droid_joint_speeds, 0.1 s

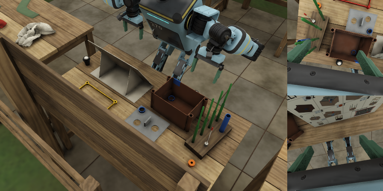R joints 142 19 -81 111 -64 96 -85, 365 -28 360, 0 0 -100, 0 -100 0, 110. L joints 133 83 -67 107 95 -109 24, 431 484 396, 30 1 -95, 0 -100 -2, 110. Torso joints 377. Base. Camera 1227 804 1195, -49 -43 -76, -66 75 0

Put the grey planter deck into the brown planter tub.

[0.00, 0.02, 0.01, 0.02, 0.00, 0.00, 0.01, 0.00, 0.01, 0.00, 0.01, 0.02, 0.00, -0.01, 0.02, 0.00, 0.000, 0.073, -0.073, 0.08]
